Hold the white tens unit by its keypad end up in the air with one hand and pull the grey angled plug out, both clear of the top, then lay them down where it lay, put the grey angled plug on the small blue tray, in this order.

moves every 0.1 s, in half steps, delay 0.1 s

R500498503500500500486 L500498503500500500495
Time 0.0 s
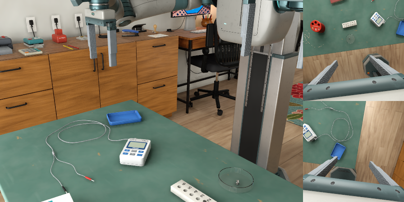C522 R453565503500600500440500580128e465531581 L563542411500600500440500580128e641507420

R506498499497502500500 L491502505500498500500
R512498494494504498487e499500504 L475510506500494500493e480490500
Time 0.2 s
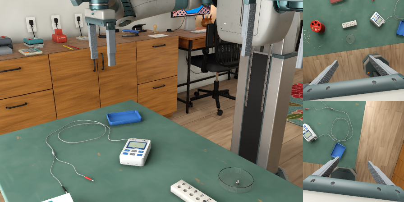C522 R453565503500600500440500580114e465531581 L563542411500600500440500580123e641507420

R525496484484508495500e493500515 L447524509500488500500e460476499
R538496474476514491486e490502525 L416538510500482500495e438464502
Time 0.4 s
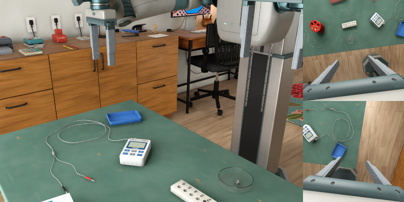C522 R455565502500600498441502581101e465531581 L560543411500600500438500579117e640507419

R552494467469518488500e488508534 L392548512500476500500e414470503
R561494461466520486486e489512537 L377554511499474502495e394486506
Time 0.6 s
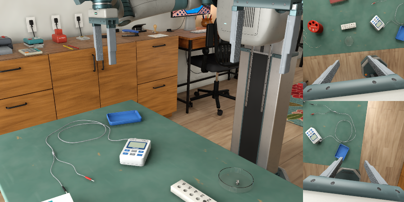C522 R458565500502600491444508582087e464531583 L553547412500600501434500576112e636504419

R565492457463520486500e492520537 L372558511497472500500
R566490455461522485487 L370560513497470500495
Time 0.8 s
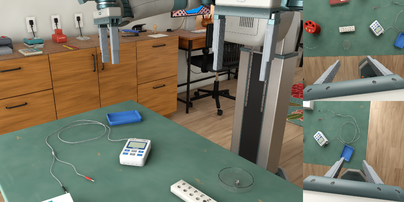C522 R462565496505598482449518584073e463532586 L543551412501600501429500570107e628502420

R567490456461522485500 L370562513499470502500
R566490455460522484486 L369562514499470502495
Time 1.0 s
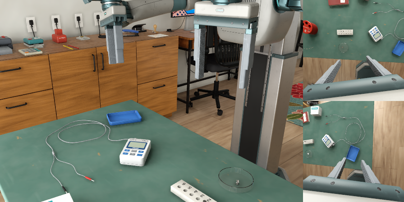C522 R468564492507595471455529585060e462534589 L533556413501600501423500564102e619503421

R565490457461522485500 L369564514499472502500
R563488455461522485486 L369562514499472502495
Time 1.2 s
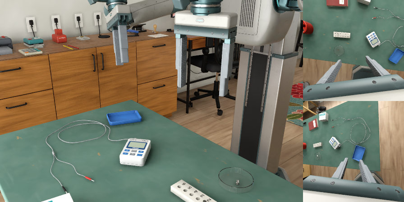C522 R473564489509591460462540583046e462538591 L522561414501600501418500557097e609505422

R565488457461522485500 L369564514498472503500
R565486457461522485500 L370562513498470503500
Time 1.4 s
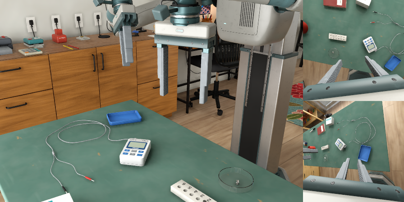C522 R478563485509586450469550581032e463543593 L512567415501600501414500551092e598507425

R563486458461522485500 L375570514498470503500
R562486457461520485500 L383582513497468500500
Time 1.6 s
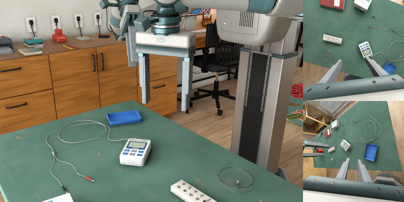C522 R483562481509580441477560577032e465549594 L501572416501600501410500544092e588509430

R561486458461520485500 L402598512497468500500
R559486460463520486500 L424614509497468500500
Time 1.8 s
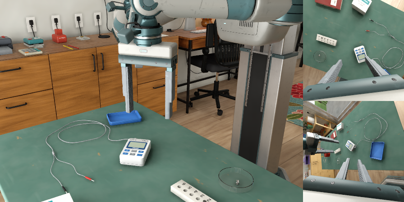C522 R488561478509573432484568571032e467554595 L492579416501600501407501536092e577512436

R552486467469518488500 L453608504498472503500
R540488475476514491500 L478586503498480503500
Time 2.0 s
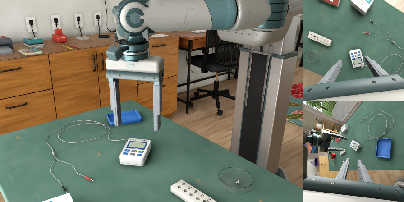C522 R492560474507565425490576564032e470560595 L485588417501600501404501527092e568516442

R525492484484508495500 L493556502498488503500
Re509516502 L500530503499494502500
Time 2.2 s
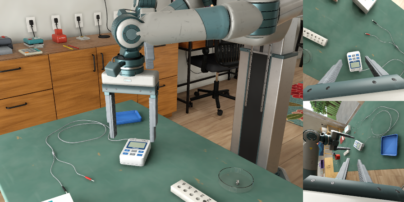C522 R495559472506560420495580560032e473565594 L483595417501600500402501521092e564520445

R508498496496502499500 L502514504
R503498500 L502504504500498500500
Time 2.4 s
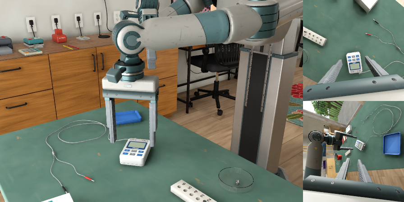C522 R496559471506558419496581558032e474567594 L483597417500600500402500520092e564522446

hold
hold
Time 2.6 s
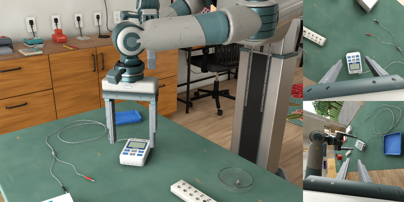C522 R496559471505558418496582558032e474567594 L483598417500600500402500519092e564523446

L503498502
hold
R503498502
R505496504 L505496504
L506496505
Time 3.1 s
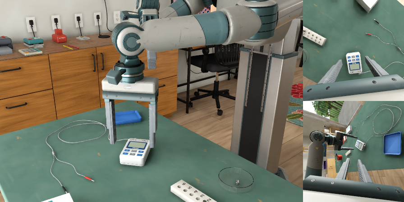C522 R496559471505558418496582558032e474567594 L483598417500600500402500519092e563523446

hold
L505496504
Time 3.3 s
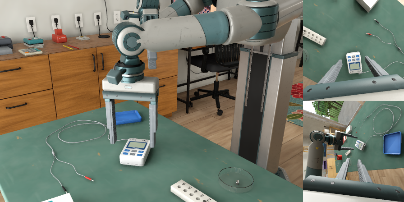C522 R497559471505558418496582558032e474567594 L483598417500600500402500519092e564523446

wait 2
L502510501
L502526501
